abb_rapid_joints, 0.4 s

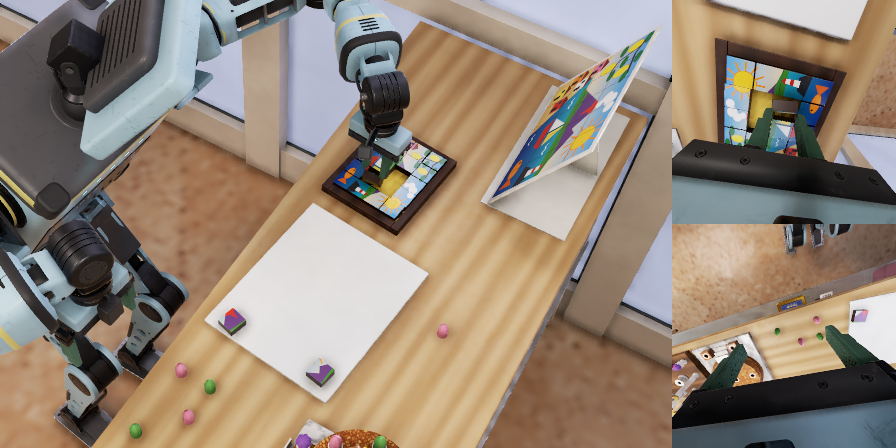R joints 152 58 -91 127 -59 101 -109, 357 -244 223, 0 0 -100, 0 100 0, 110. L joints 137 71 -108 111 -85 87 -53, 458 389 61, 0 -1 -100, -100 2 0, 31. Torso joints 380. Base. Camera 1023 -700 1579, -29 50 -81, 82 57 5
T_ROB_R: MoveAbsJ [152.1,58.2,-91.2,127.0,-59.5,100.6,-108.5], vmax, fine, tool0;
T_ROB_R: g_MoveTo 110.0;
T_ROB_L: MoveAbsJ [136.8,71.1,-108.1,110.7,-84.7,86.9,-52.8], vmax, fine, tool0;
T_ROB_L: g_MoveTo 31.0;
Set_torso [380.2];
Set_base [0.0,0.0,0.0];

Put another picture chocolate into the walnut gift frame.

T_ROB_L: MoveAbsJ [137.2,71.1,-107.7,110.7,-84.3,87.6,-52.8], vmax, fine, tool0;
T_ROB_L: g_MoveTo 46.9;
Set_base [0.0,0.1,0.0];
